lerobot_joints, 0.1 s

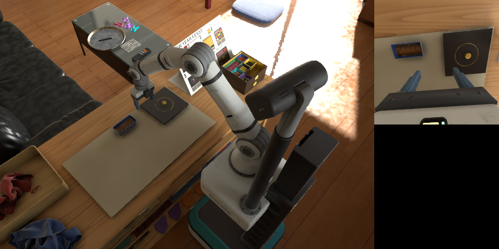R joints -12 38 93 0 49 10, 628 115 162, 1 0 -100, 3 -100 0, 82. Torso joints 494. Base. Camera -212 643 1308, 42 -41 -81, -70 -71 0
{"j1.pos": -11.5, "j2.pos": 37.5, "j3.pos": 93.3, "j4.pos": -0.4, "j5.pos": 48.8, "j6.pos": 10.0, "grip.pos": 74, "t1.pos": 493.8, "forward.pos": 0.0, "left.pos": 0.0, "turn_left.pos": 0.0}

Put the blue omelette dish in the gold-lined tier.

{"j1.pos": -15.9, "j2.pos": 41.9, "j3.pos": 86.3, "j4.pos": -0.1, "j5.pos": 51.3, "j6.pos": 14.1, "grip.pos": 74, "t1.pos": 493.8, "forward.pos": 0.0, "left.pos": 0.0, "turn_left.pos": 0.0}
